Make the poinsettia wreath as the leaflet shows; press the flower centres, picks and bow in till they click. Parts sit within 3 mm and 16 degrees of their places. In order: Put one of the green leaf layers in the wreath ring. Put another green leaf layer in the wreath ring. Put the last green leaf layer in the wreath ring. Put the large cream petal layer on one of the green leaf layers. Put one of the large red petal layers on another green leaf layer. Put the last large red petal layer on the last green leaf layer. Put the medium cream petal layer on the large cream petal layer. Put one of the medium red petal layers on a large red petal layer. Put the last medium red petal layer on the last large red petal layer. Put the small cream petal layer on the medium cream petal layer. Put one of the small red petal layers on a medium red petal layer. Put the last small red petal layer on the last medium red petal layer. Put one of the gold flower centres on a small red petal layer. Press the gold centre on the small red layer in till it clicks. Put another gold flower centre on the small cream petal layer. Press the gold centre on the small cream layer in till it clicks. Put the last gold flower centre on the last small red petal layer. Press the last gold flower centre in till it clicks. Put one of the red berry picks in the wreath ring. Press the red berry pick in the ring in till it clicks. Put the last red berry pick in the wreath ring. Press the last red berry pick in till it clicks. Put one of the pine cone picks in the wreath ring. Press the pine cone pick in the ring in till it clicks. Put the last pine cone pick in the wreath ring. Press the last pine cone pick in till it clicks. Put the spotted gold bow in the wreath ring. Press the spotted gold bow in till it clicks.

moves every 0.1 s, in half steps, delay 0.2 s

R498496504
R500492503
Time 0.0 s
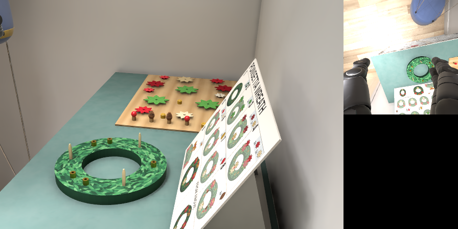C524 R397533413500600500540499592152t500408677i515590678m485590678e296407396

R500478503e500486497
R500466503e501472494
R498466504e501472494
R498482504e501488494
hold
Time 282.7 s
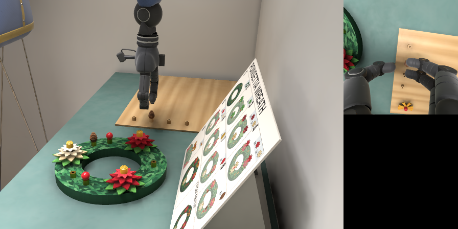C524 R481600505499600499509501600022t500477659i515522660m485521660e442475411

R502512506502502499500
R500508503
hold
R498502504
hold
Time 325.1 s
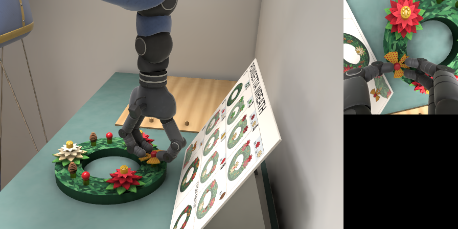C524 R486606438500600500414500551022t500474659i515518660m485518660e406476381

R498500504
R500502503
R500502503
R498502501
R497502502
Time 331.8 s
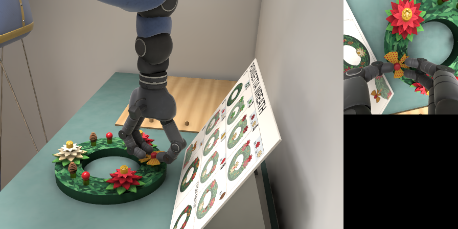C524 R487606437500600500414500551022t500474659i515518660m485518660e405477381

R497494502507496510500
R498494504508496514500
R498496504508496514500
R500496503506496513500
R498496501506498508500
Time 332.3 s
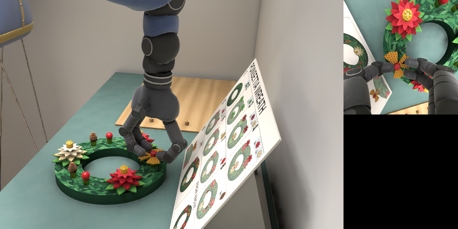C524 R486605438492600505413491549022t500474659i515518660m485518660e408477382

R497496502503498505500
R497496502
hold
hold
hold
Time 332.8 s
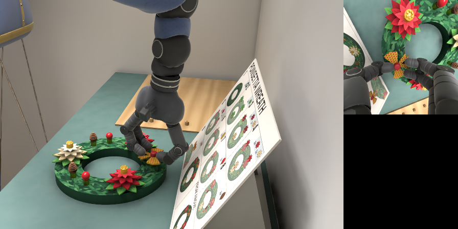C524 R486605438485598509413483546022t500474659i515518660m485518660e410477384

hold
R498500501
hold
R500500503
R500500503
R498502501
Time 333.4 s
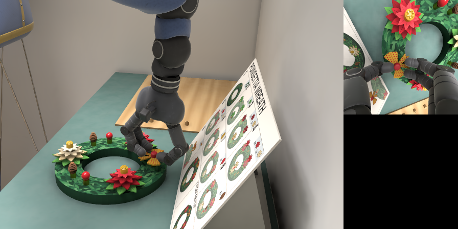C524 R486606438485598509413483546022t500474659i515518660m485518660e410477384

R497502502
R497502502
R498504501
R498504501
R500502503
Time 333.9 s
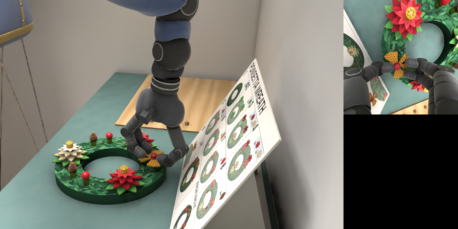C524 R486607438485598509413483546022t500474659i515518660m485518660e411478384

R500500503
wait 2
Rt500502499i500496498
Rt500501500i500499500m500499500
Rt500499500i500501500m500501500
Rt500498500i500502500m500502500
Rt500496500i500504500m500504500
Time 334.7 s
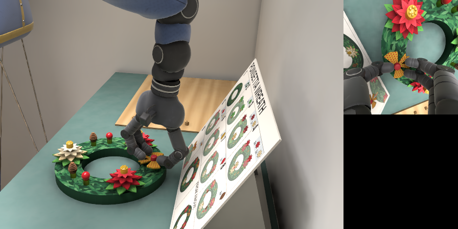C524 R486608438485598509413483546022t500474659i515519661m485518660e411479384

Rt500495500i500505500m500505500
Rt500490501i500515499m500515499
Rt500494500i500512499
Rt500497500m500509500
hold
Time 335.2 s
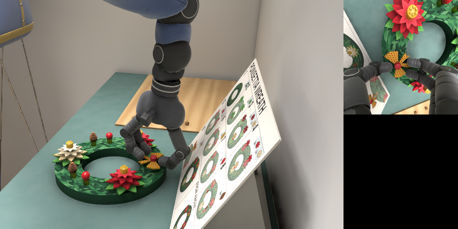C524 R486608438485598509413483546035t500467659i515526661m485525660e411479384

hold
Rt500501500
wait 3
R497496502
R497494502
R497486502498500497500
R495476503495500493500
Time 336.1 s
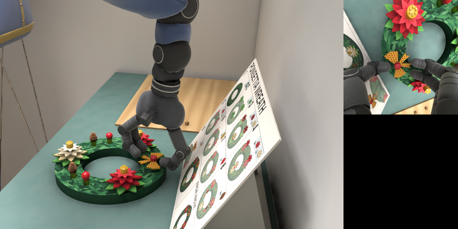C524 R486608438485598509413483546046t500465659i515534660m485534660e411479384

R486476508494500487500
R476480512490500482500
R472488512490500482500e467494481
R475494510494500487500
R486498508495500493500
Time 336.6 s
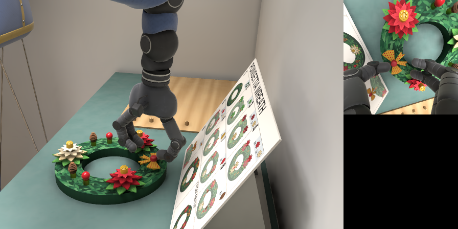C524 R484604439494600504412493547046t500465659i515534660m485534660e405477381

hold
R500496503500500500500
hold
hold
hold
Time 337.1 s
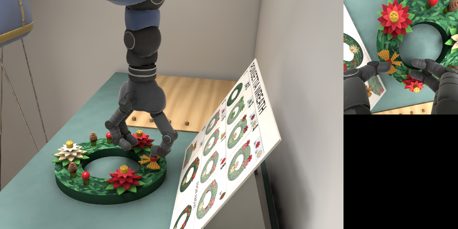C524 R481604440500600500412500547046t500465659i515534660m485534660e402476379

R498508501
R503518500
R503516500
R498516501
R497514502t500497503
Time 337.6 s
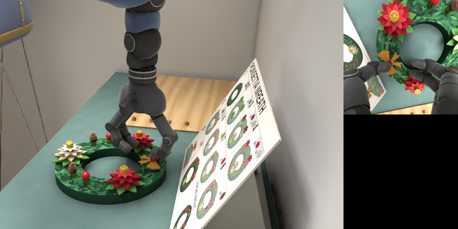C524 R481605440500600500412500547045t500467657i515534660m485534660e402477379

hold
R497510502t500496504
Rt500495505
R497508502t500491508i500503504m500503504
R497494502t500484517i500512517m500512517
R497476502t500469522i500519518m500519517
R498452501t500461517i500517510m500517510
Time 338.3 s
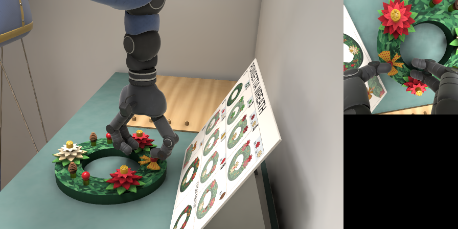C524 R482606440502600499412502547045t500468656i515535661m485535661e402477379

R498434501t500463508i500514503m500514503e488470496
R497408502t500491500e481462494
R491390501t500504499e479462495
R487386502t500509499e475460493
R486392500t500506500e477462494
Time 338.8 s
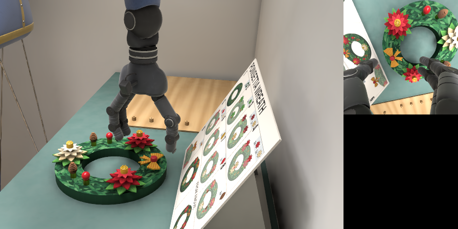C524 R481591440501600500412501547108t500428677i515559678m485559678e399471378

R480400499e474466494
R473412497e470472492
R465436495e467472491
R459460497e464470491
R448482495e455470488
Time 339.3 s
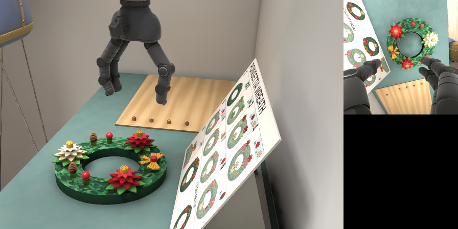C524 R476563439501600500412501547100t500438677i515560678m485560678e390461376

R441496493e452488485
R449508494e462508485
R466518497
R484518499
R495514503
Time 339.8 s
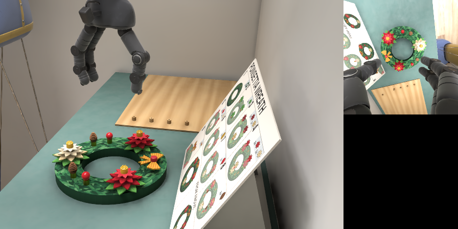C524 R463560437501600500412501547100t500438677i515560678m485560678e379456373

R498508504
hold
R497496502
hold
hold
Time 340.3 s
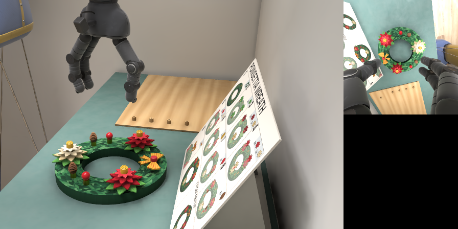C524 R462564436500600500412500547100t500438677i515560678m485560678e378458372

hold
hold
hold
hold
hold
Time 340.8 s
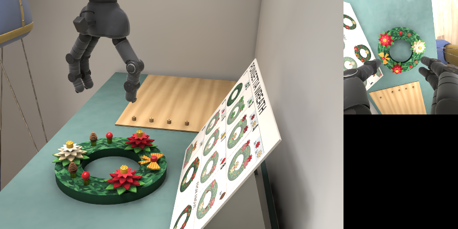C524 R462563436500600500412500547100t500438677i515560678m485560678e378458372

hold
hold
hold
hold
hold
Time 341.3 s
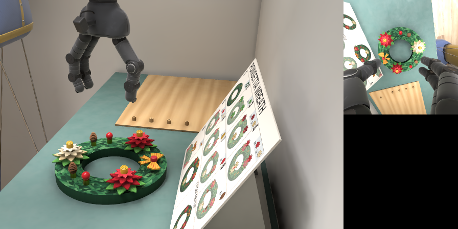C524 R462563436500600500412500547100t500438677i515560678m485560678e378458372

done
